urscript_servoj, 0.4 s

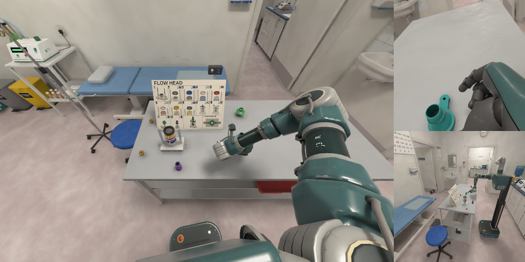R joints 87 40 -140 109 38 -99 -136, 485 -334 924, 72 -32 -62, -41 -91 0, 44, tips 15 6 125, 15 88 126, 6 44 74, -10 40 66, -22 39 60. Torso joints 800. Base. Head -10 52. Camera 127 -19 1515, 61 -10 -78, -17 -98 0
servoj([1.5240, 0.7045, -2.4398, 1.9077, 0.6596, -1.7291, -2.3769])
rq_move(137)
set_thumb([0.015, 0.006, 0.125])
set_index([0.015, 0.088, 0.126])
set_middle([0.006, 0.044, 0.074])
set_ring([-0.010, 0.040, 0.066])
set_little([-0.022, 0.039, 0.060])
set_torso([0.800])
set_base([0.000, 0.000, 0.0000])
set_head([-0.1737, 0.8994])

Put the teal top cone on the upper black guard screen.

servoj([1.5002, 0.7197, -2.4119, 1.8800, 0.6330, -1.7176, -2.4044])
rq_move(155)
set_thumb([0.015, 0.013, 0.125])
set_index([0.015, 0.081, 0.126])
set_middle([0.006, 0.044, 0.073])
set_little([-0.021, 0.039, 0.060])
set_base([0.000, 0.000, 0.0003])
